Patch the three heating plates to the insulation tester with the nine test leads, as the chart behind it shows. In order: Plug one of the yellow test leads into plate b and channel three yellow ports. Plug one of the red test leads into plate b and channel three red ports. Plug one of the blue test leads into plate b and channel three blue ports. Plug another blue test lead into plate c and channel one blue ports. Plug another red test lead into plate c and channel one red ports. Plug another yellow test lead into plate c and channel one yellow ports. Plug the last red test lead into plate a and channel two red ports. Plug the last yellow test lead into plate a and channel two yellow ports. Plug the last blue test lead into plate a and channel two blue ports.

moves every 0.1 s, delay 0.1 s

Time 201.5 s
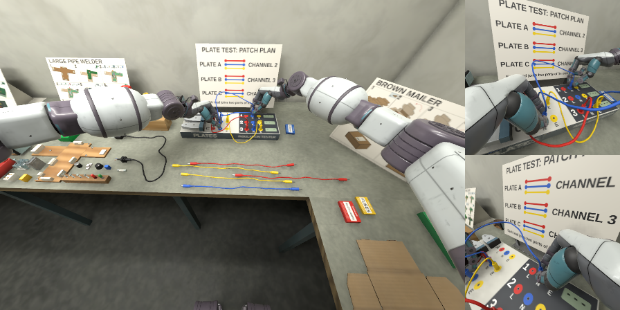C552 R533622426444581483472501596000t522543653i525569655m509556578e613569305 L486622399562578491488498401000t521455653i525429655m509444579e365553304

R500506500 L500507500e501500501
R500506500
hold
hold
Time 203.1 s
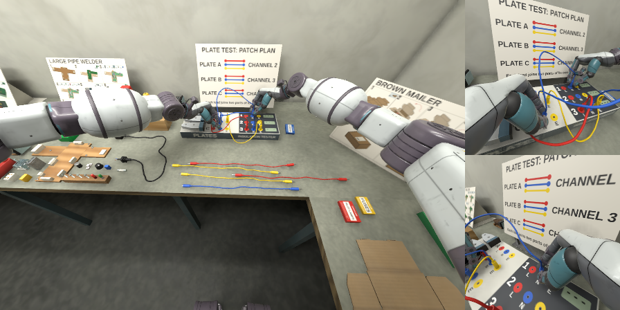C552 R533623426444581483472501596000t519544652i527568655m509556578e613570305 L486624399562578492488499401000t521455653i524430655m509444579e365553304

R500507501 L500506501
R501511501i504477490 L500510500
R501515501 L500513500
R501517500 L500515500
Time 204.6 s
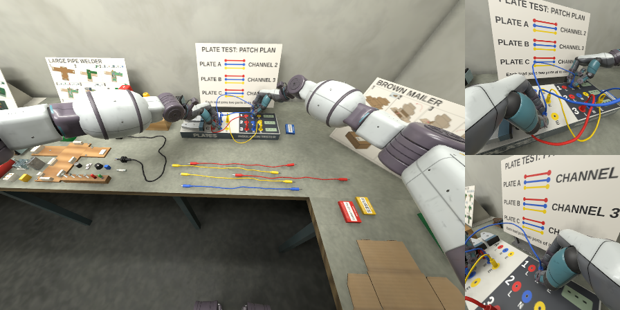C552 R533625425444581483472501596000t525543653i525569655m509556578e613571304 L486625398562578491488498401000t521455653i524429655m509444579e365554303

hold
Rt501518494i503482493 Lt503483494i503518493
R500498500t500506498i501494498 Lt501494498i501506498
Rt500499500i500501500 Lt500501500i500499500
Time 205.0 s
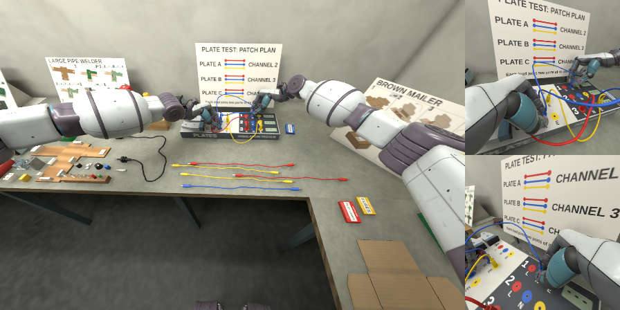C552 R533625425444581483472501596000t525543653i526569655m509556578e613571304 L486625398562578491488498401000t521455653i524429655m509444579e365554303

hold
R500499500i500501500
Rt501500500 Lt501500500i500500499
Rt500498500i499503500 Lt501503500i500498500
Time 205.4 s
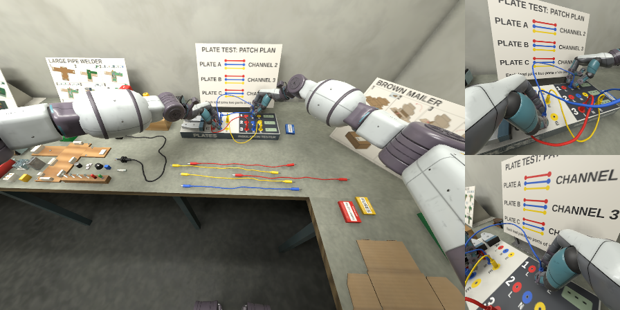C552 R533625426444581483472501596002t524541653i525571655m509556578e613571304 L486624399562578491488498401001t520457653i524427655m509444579e365554304

Rt499495499i498507499m500499504 Lt501505500i499495500m500501503
Rt498495500m500499507 Lt501505500i499495500m500503505
Rt497498500i499504500 Lt500502500i499497500m500501509
R500499500t498501500m500497506 L499498500i500499500m500499506
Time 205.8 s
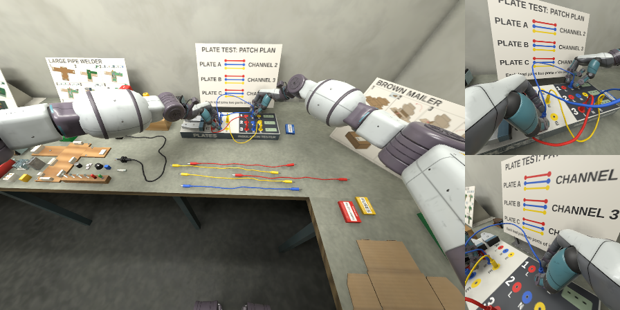C552 R533625426444581483472501596009t523536653i524577654m509554584e613571304 L486624398562578491488498401007t521462653i523422655m509447583e365554304

R500489500t499503500m500498505e503491501 L500489500m500500504e498492500
R500477500m500499504e506485501 L500477500m500500504e497487499
R500464500m500500503e508480501 L500465500e496483499
R501458499m500501502e508480501 L500459499m500500503e495481498
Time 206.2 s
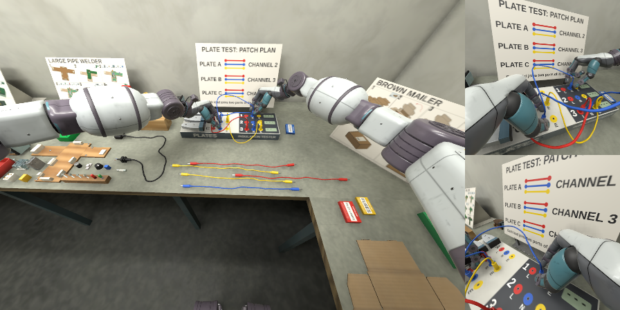C552 R533619425444581483472501596006t522538653i523578655m509552589e615566305 L486619398562578492488499401007t521462653i524422655m509446590e364550303

R501453499m500501502e508477501 L500454499m500499503e495479497
R503453498500501499500e510475500 L498454498500500501500e494478496
R510459492501502496500m500501502e518472494 L490459493501500505500
R517468485502504492500 L482467488501499509500
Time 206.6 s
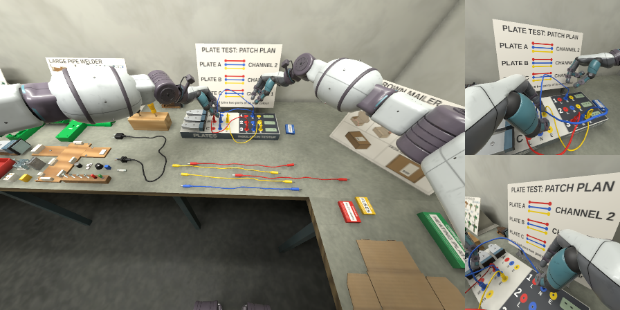C552 R534599424446582484473501596006t522539653i523578655m509553592e619556304 L485599397560580492489499401007t521461653i523422655m509445593e361541301

R520476483502505491500 L480476485502499510500
R516485485502504492500 L483485486501499508500
R510494492 L489494492500500505500
hold
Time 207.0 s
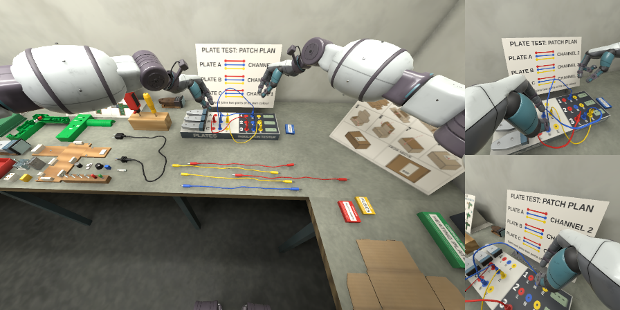C552 R540592419453588490479500598007t522539653i523578655m509554593e628548299 L477593393552586495491500400007t521461653i523422655m509445593e356536298

R501502501
hold
hold
hold
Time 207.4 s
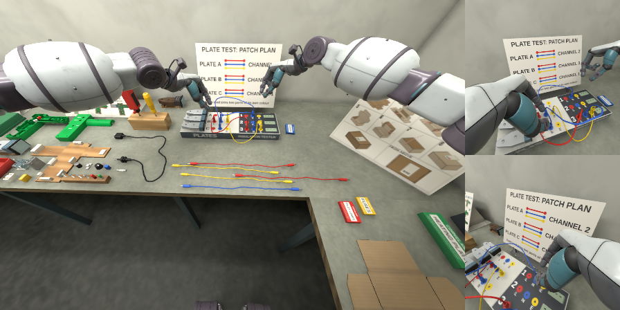C552 R541593419454588489478501598007t522539653i523578655m509554593e628548298 L477592393551586495490500401007t521461653i523422655m509445593e356536297

hold
R499499500 L500500499
hold
hold
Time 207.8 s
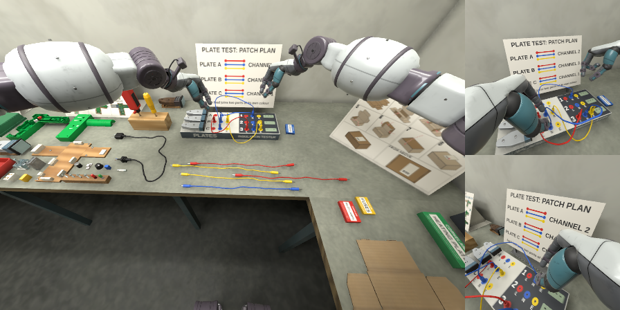C552 R541592419454588489478501598007t522539653i523578655m509554593e628548299 L477592392551586495490500401007t521461653i523422655m509445593e356536297

hold
hold
hold
hold
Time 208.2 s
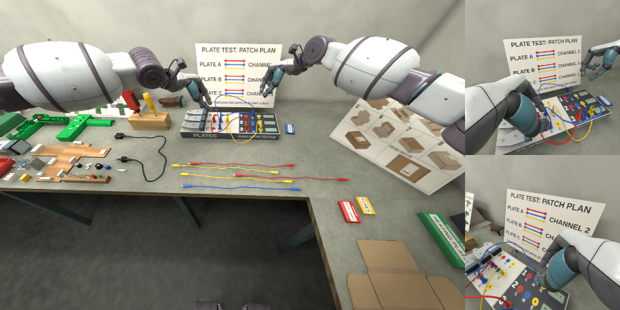C552 R541592419454588489478501598007t522539653i523578655m509554593e628548299 L477592392551586495490500401007t521461653i523422655m509445593e356536297

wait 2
Rt500499500i500502500
Rt499489502i499514502
Rt499471503i498529502
Rt500461501i498543499
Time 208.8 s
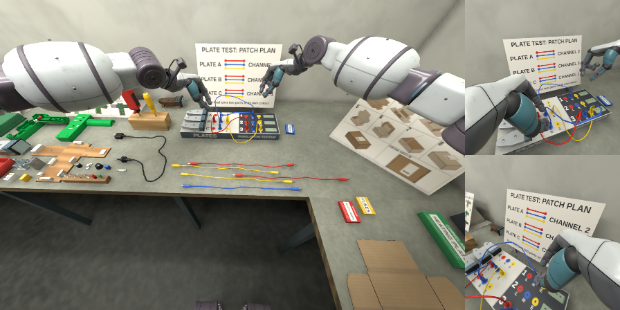C552 R541592419454588489478501598018t521532654i523587657m509554593e628548299 L477592392551586495490500401007t521461653i523422655m509445593e356536297

Rt501462497i500533497
Rt500475496i500521496
Rt500487497
hold
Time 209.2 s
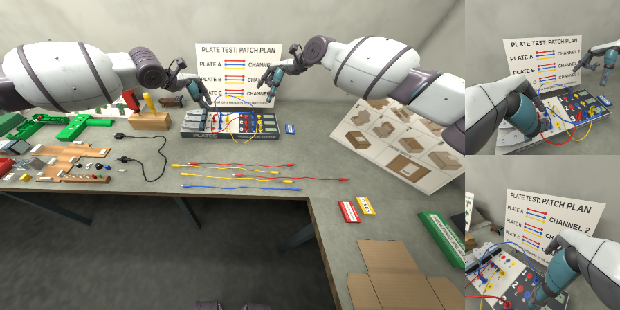C552 R541592419454588489478501598081t521489653i522627654m509554593e628548299 L477592392551586495490500401007t521461653i523422655m509445593e356536297

hold
R505500489500501498500t500504501i500497501 L495500495501501502500t500504500i499497500
R510500477501502496500t500508501i500493501 L490500488501501504500t500505500i499496500
R515499466501503494500t500510501i500490501e528488476 L485499481501501505500
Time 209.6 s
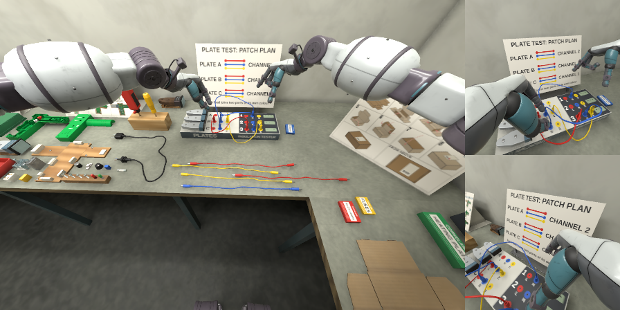C552 R542592416455589489479501598080t522489653i521626654m509554593e632547295 L476593391549587495489500401010t521463653i523420655m509445593e355535295

R517498461501503494500t500510500i500490500e530487472 L483498478500502506500i500498500
R518498459501504494500t500510500i500491500e530488470 L480499477500503507500
R518500459501504493500t500510500i500490500e528490470 L480499477500503507500
R517500460501503493500t500510500i500490499e526492470 L479500477500502507500
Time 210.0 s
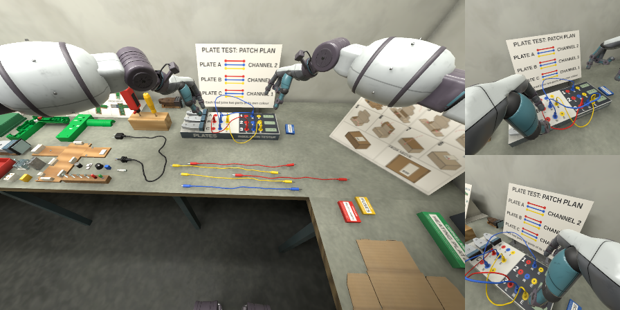C552 R548592401462592494485500599060t522503653i522612655m509554593e643543284 L468592383542591495487501401014t521466653i523418655m509445593e349534288

R517500459501503493500t500510497i500490493e524493470 L479499476501502507500
R518499459501503493500t501510491i501490488e522492471 L479499476501503507500
R518499459501503493500t502511484i502491484e521493470 L480501476500503507500e487496480
R518501459501503493500t502509484i503491488e519495470 L480505476500503508500e489497482
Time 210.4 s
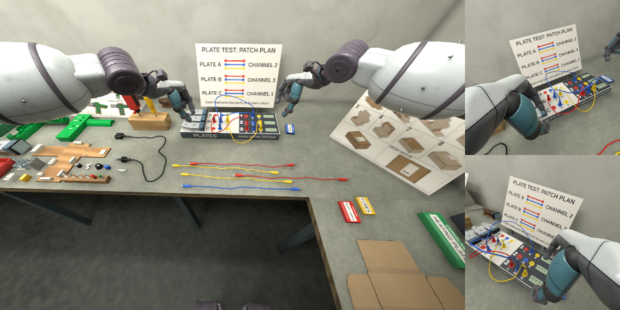C552 R556592384471596498490499599038t523517647i522597645m509554593e652539271 L459592374533594496484501401014t521466653i523418655m509445593e343532280

R517503460501503493500t501507489i502491493e518496470 L482508478500503508500e491497483
R517510461500504493500t500507495i501491498e515499473 L483515480500503509500
R515517464500504493500t500509499i501495500e513501476 L485520482500503508500
R513526469501504492500t500508500i501495500 L488525485500503508500
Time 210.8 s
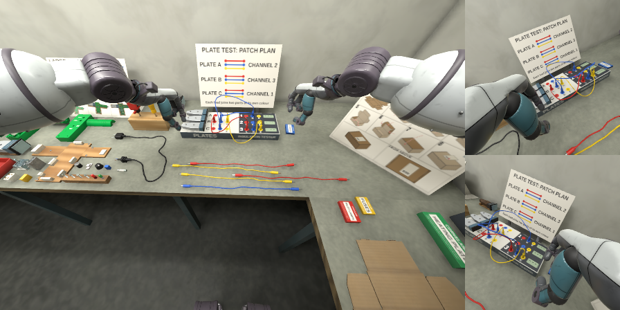C552 R562594368480598501495498600022t524527633i525585635m509554593e659539259 L451597365522597496480500402014t521466653i523418655m509445593e339533274

R510532474501503492500t500506500i500496500 L490527488500502508500
R509537478501503493500t500501500 L492528491501502508500
R508540481501503493500t500500499i500498500 L493530491501502507500e499505499
R508541481501504493500t500501500 L494530491501503507500e501505501
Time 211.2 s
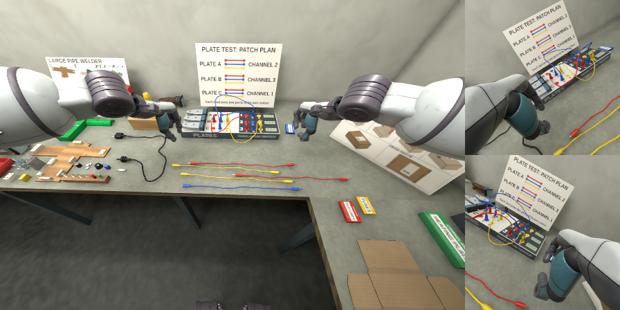C552 R567607358490599504500496600013t524534634i526581635m509554593e661543254 L446607360511599496477499403014t521466653i523418655m509445593e339536272

R507539481501504493500t500500499i500498499 L494528491501502507500e501505502
R506537482501503494500t501504498i501495498m500500497 L494527492500502506500e501507502
R506535484501503494500t500501500i500501500m500501500 L494524493500502505500e501505502
R505527488501503495500t500502500i500499500m500500499 L496517495500502504500e501505501
